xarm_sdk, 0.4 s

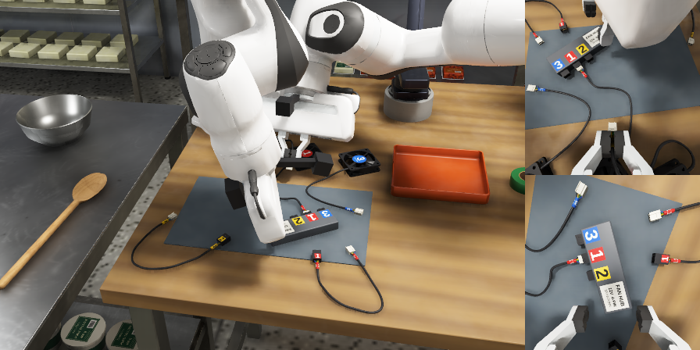R 427 -246 47, -11 26 -96, 98 19 -6, 52. L 261 -230 55, 59 -15 -79, -24 -97 0, 4. Camera 1152 -169 614, -82 -11 -56, -10 99 -4
right.set_servo_cartesian([427.3, -246.0, 47.2, -176.4, -15.7, 99.7])
right.set_gripper_position(555)
left.set_servo_cartesian([261.2, -229.7, 54.7, 179.8, -37.7, -13.5])
left.set_gripper_position(38)

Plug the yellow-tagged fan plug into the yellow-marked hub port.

right.set_servo_cartesian([424.4, -235.5, 47.2, -179.8, -17.9, 114.5])
left.set_gripper_position(0)
